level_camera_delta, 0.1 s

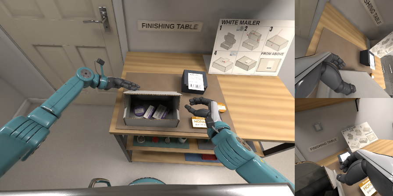R 169 449 290, -61 50 61, 70 -1 71, 16, tips 16 32 124, 21 62 125, 4 62 125. L -57 492 410, 94 13 -32, -13 -71 -69, 66, tips 16 -7 125, 22 -87 125, 4 -87 125. Base. Camera 1408, 0 81 58, 100 0 0

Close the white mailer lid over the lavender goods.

R526503510497482497498t499502500i500498500m500497500 L500502497508500500499t498500500i500501500m500500500 B500500500
